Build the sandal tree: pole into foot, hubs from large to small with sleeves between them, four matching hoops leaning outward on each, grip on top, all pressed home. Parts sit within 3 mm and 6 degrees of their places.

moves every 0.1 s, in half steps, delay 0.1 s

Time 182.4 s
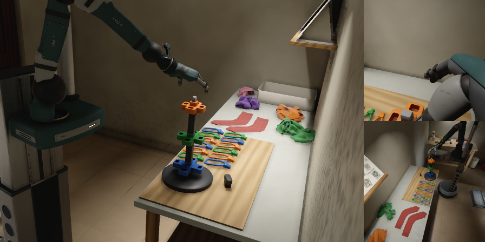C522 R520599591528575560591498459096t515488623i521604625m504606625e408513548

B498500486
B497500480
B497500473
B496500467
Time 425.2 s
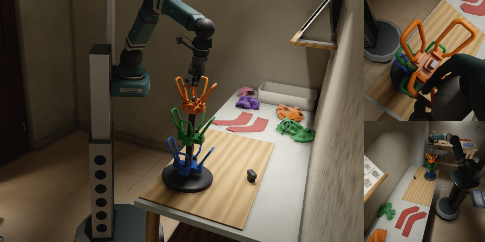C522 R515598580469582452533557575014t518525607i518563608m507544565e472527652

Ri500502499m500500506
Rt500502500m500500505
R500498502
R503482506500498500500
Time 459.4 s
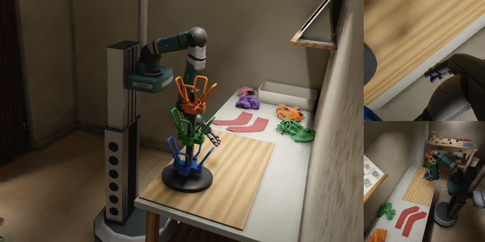C522 R546677629520519404583549527096t515488623i521606624m504606625e523561663

R554506480522504502500
R570506458533510505500
R572504440535514506500
R563500429535518508500
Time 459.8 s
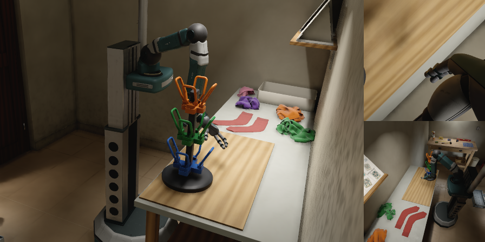C522 R558679623515537408584545532096t515488623i521606624m504606625e521555666

R550496422535522510500
R537492417534522512500
R525492417532524515500
R511490420532524515500
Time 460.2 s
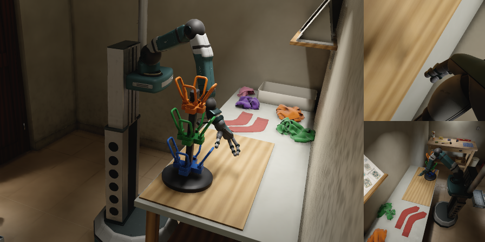C522 R567679605497559419585544529096t515488623i521606624m504606625e518554663

R497488438526520513500
R488488461519514510500
R486492483511508505500
R488496497502504502500
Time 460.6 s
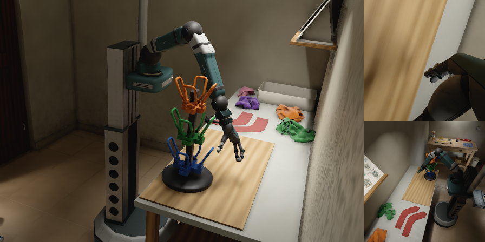C522 R566677594481571432585547525096t515488623i521606624m504606625e516555660

R488496503
R489496505
R489496505500502500500
R490496503
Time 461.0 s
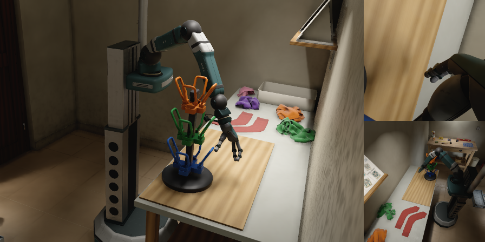C522 R563676595481571432585547525096t515488623i521606624m504606625e514553661

R490496503
R490498503
R490498503
R492496503
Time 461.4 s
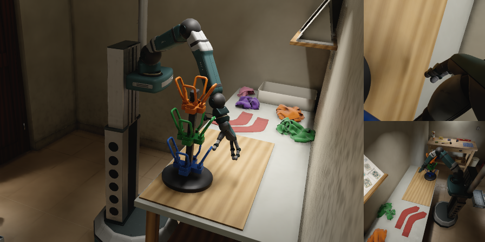C522 R561675595480571433585547524096t515488623i521606624m504606625e514552661

R492496503500502500500
hold
R496500500
hold
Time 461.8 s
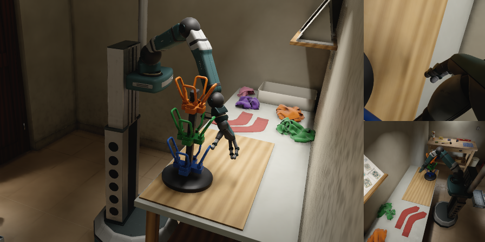C522 R560675596480571433585546523096t515488623i521606624m504606625e513551661

hold
hold
R498498500
hold
hold
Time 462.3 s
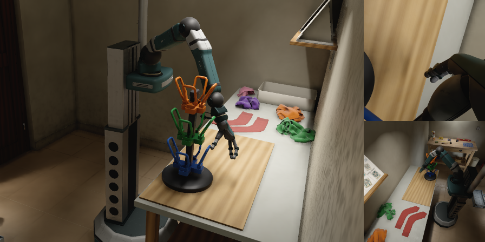C522 R559675596480571433585547523096t515488623i521606624m504606625e513551661

hold
R504502500
R506502499
R506502497
R506502497
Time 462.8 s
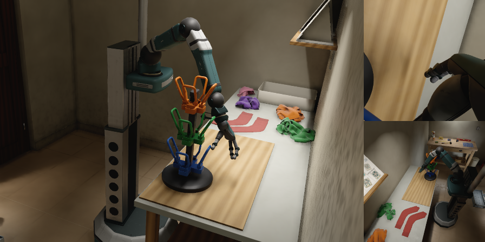C522 R560675596480571433585547523096t515488623i521606624m504606625e513552661

R508502497500498500500
R508502499
R508502499
R508500497
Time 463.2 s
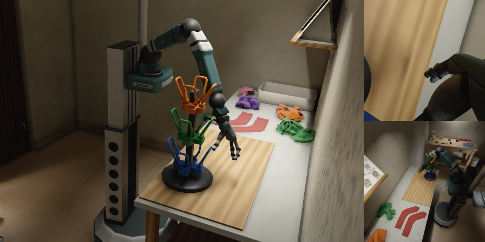C522 R562676595480571433585547524096t515488623i521606624m504606625e514553661

R510490495506504501500
R511474495513508505500
R510448495521512510500
R504426498528518515500
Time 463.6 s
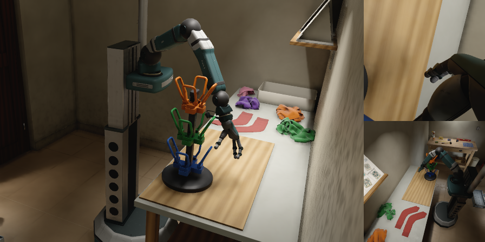C522 R564670594474576441585548524096t515488623i521606624m504606625e514551661

R497414494532518519500
R495414490533516523500
R497418486533514525500
R496426482531512525500
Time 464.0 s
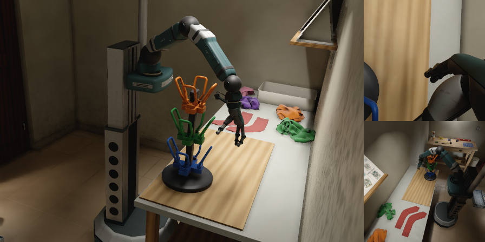C522 R563652594455582464579555526096t515488623i521606624m504606625e513551661

R493446487524508521500
R489464493518506514500
R488480499509504507500
R488492501
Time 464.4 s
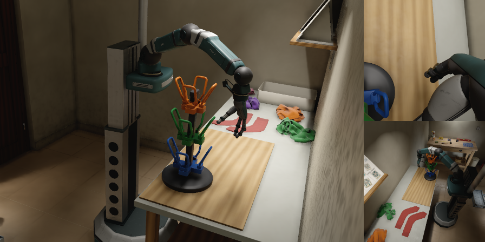C522 R560643592445580477574560530096t515488623i521606624m504606625e514557657

R488496503
R490496503
R490496503500502500500
R490498503
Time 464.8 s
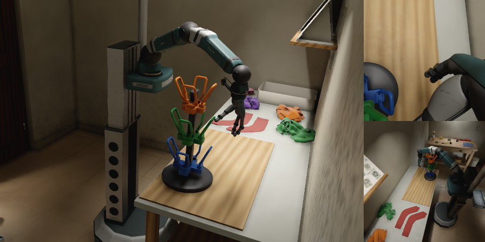C522 R558642593444580477574560530096t515488623i521606624m504606625e513555658

R490498505
R490496503
R490496503500502500500
R490496503
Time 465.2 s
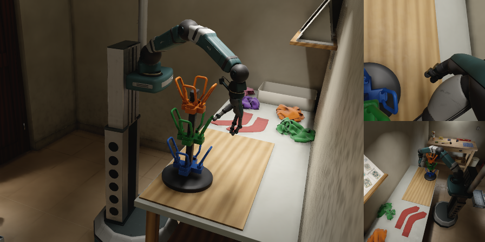C522 R556641594444580478574560529096t515488623i521606624m504606625e512553659

R492498503
R494498503
hold
hold
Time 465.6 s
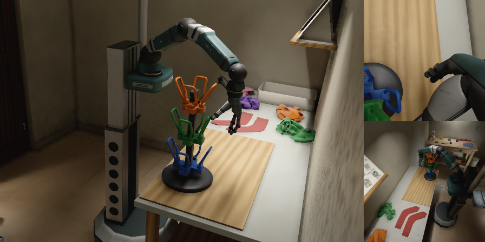C522 R555641594444580478575560529096t515488623i521606624m504606625e511551659

hold
hold
R498500500
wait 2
R504500500
R506502499
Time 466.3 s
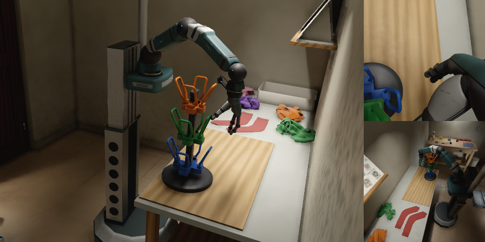C522 R555641594444580478575560529096t515488623i521606624m504606625e511551659

R508502497
R508502497
R506502497
R506502497500498500500
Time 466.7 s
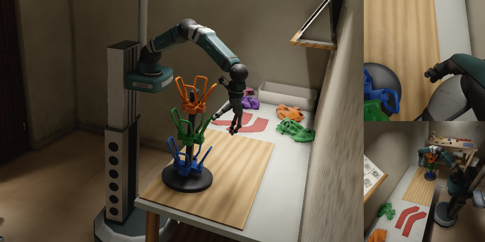C522 R556641594444580478575560529096t515488623i521606624m504606625e512553658

R506502497
R506500499
R508488497496496496500
R508472497489494491500
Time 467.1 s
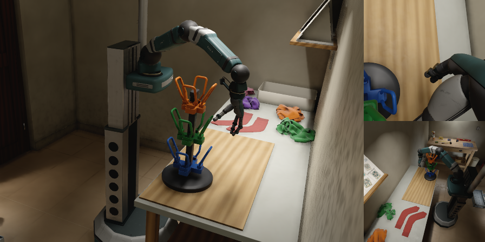C522 R558641593445580477574560530096t515488623i521606624m504606625e512553659

R502444500480490484500
R498420502472486479500
R498408504467484477500
R502404504467484477500
